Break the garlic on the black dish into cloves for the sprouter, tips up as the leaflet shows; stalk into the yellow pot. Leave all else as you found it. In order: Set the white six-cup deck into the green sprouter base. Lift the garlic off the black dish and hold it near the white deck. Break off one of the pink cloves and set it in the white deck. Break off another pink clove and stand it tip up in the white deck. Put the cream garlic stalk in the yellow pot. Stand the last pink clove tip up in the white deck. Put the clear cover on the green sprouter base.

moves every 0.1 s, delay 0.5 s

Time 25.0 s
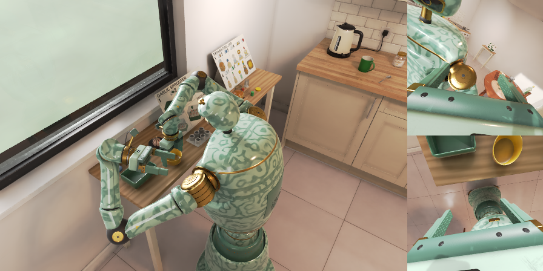C541 R465748491500600500553499585110e495684557 L471688428599509486489469406110e424740394

L483524516507478498500e525469471
L483525512505479501500
L485525508504480503500
L487524505503482504500
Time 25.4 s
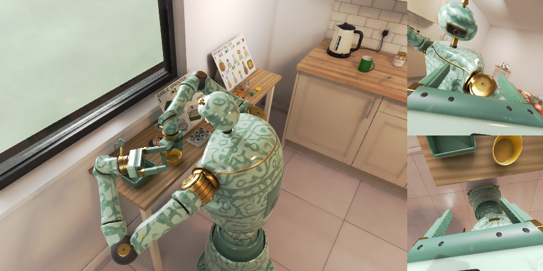C541 R465748491500600500553499585110e495684557 L465694440598487515513486402110e434733373

L488522503502485505500
L489520501500487505500
L491518499500489505500
L493514498500491505500
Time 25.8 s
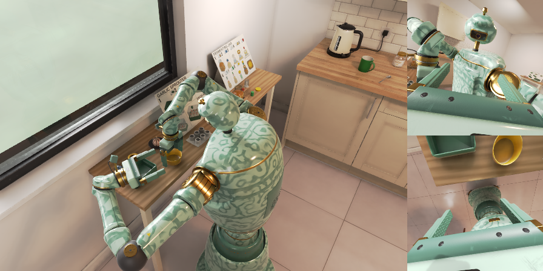C541 R465748491500600500553499585110e495683557 L457704446588482543543495410110e444720360

L495511498499493504500
L497508499499495503500
L499504499
L500501500500499501500
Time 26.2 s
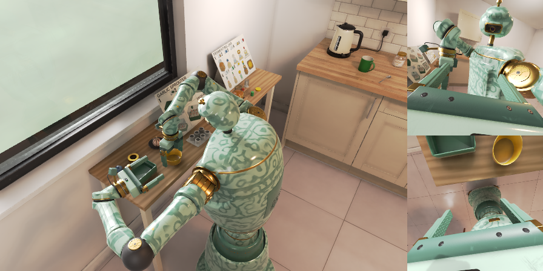C541 R465748491500600500553499585110e495684557 L452714447577486562562500422110e451708356

hold
hold
hold
hold
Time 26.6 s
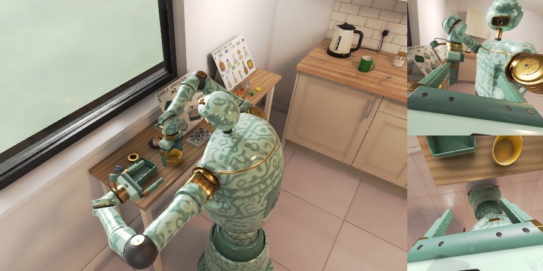C541 R465748491500600501553499585110e495683557 L450718446572489569569503428110e454703355

R504502510500500500460 L493509506494497504460
R508506522500501500460 L485520514486494509460
R511509535500502500460 L476531522479491514460
R513511543500502500463 L470538526475488517460
R515512547 L467540527474487518470
R517513549500502500500 L467538524475487518500
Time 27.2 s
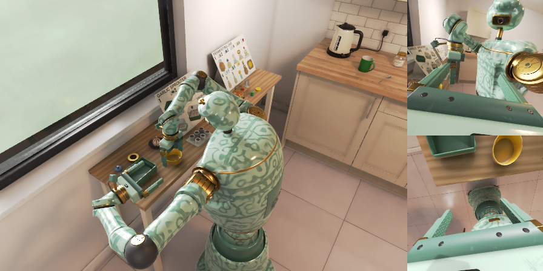C541 R465748491500600501553499585110e495683557 L450718446572490569570504428110e454702355

R517512550500502500500 L472529518480489515500e481548515
R516512550500502500500 L480518513486491510500e485530515
R516512550501502500500 L491509507493495506500e492513509
R517513550501502499500 L498503502
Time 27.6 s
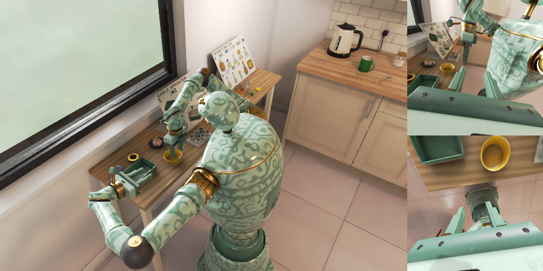C541 R469751505500600500555500584034e502685569 L441731454562523575577499436029e450707357

R516513550501502499500
R516513550501502500500
R516512550501502500500
R516512550501502500500
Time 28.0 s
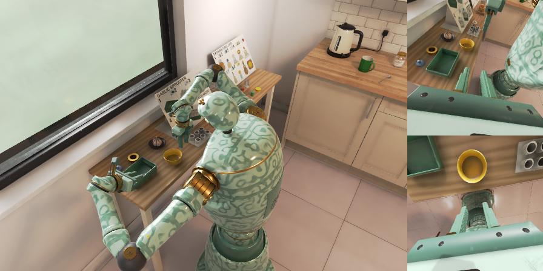C541 R476757526499600499557501582034e517689585 L429744463543555571586499449026e443725362

R516513550501502500500
R516513550501502500500
R515512548501502500500
R514510544
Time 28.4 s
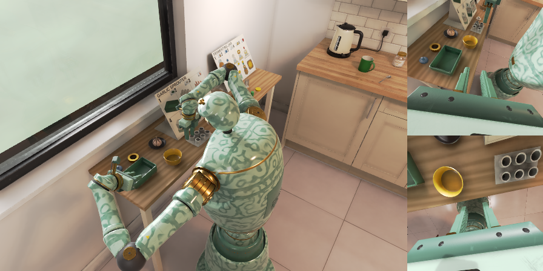C541 R483762547500600500559500580034e536694596 L428745463541557571587500450026e442726363

R510508534501501500500
R507505523
R504502512501501499500
R501500504
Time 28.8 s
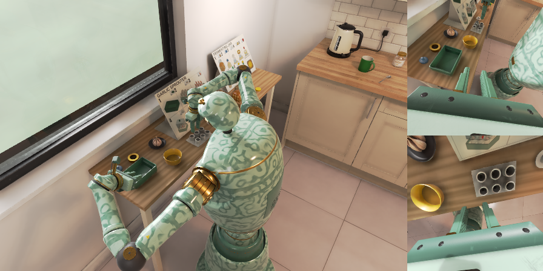C541 R490768568500600500562501579034e554700600 L429745463541557571587500450026e442726363

hold
hold
hold
R500508500
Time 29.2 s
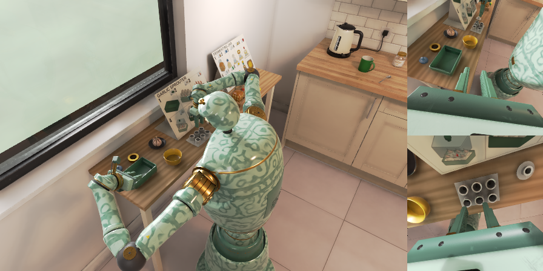C541 R494772582499600499563501578034e564704601 L429745463541557571587500450026e442726363

R500518501
R500527502
R500531503500500501500
R501528502
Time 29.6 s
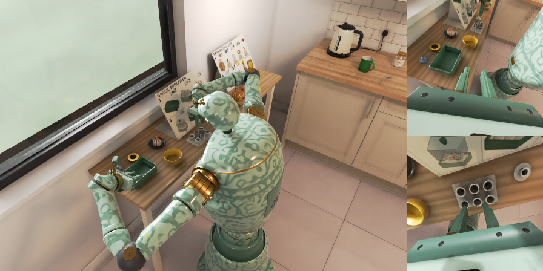C541 R495772583500600500563500577034e564704601 L429745463541557571587500450026e442726363

R501523501e497505501
R500519501
R500518500
R501517500
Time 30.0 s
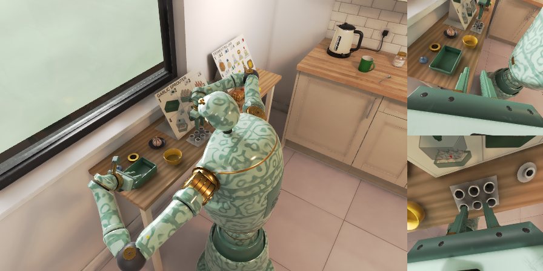C541 R494779584500600500563500577034e563707601 L429745463541557571587500450026e442726363

R501513500
R500507500
hold
hold
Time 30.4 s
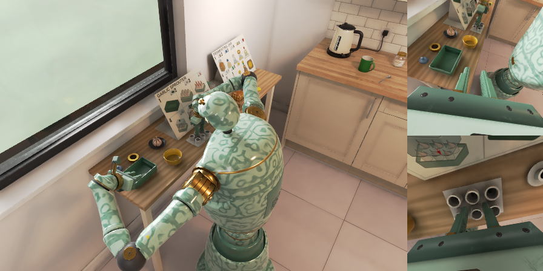C541 R494790584500600500563500577034e561710602 L429745463541557571587500450026e442726363

R501499500500500500477
hold
hold
hold
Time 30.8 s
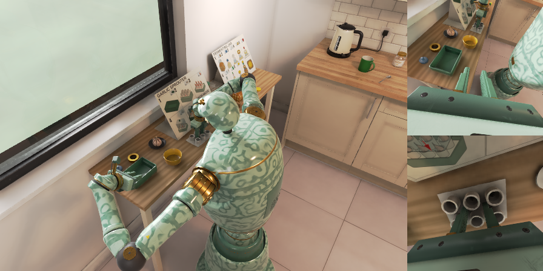C541 R494796584500600500563500577034e560712602 L429745463541557571587500450026e442726363

hold
hold
R500488499
R500474499
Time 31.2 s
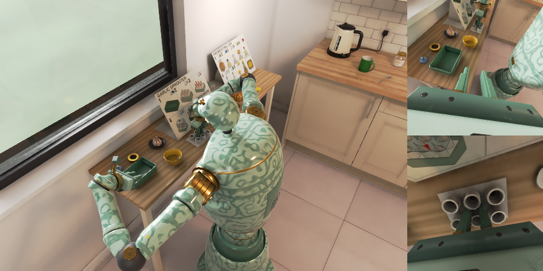C541 R495796584500600500563500577017e560712602 L429745463541557571587500450026e442726363

R499459498
R496453495
R483462483
R470477470
R462490463500499499500
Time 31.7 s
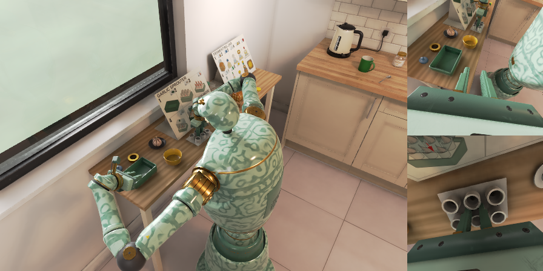C541 R495792584500600500563500577017e560711602 L429745463541557571587500450026e442726363

R459496461e446490491
R459499460499499501500e446493487
R459499460
R459499460500498501500
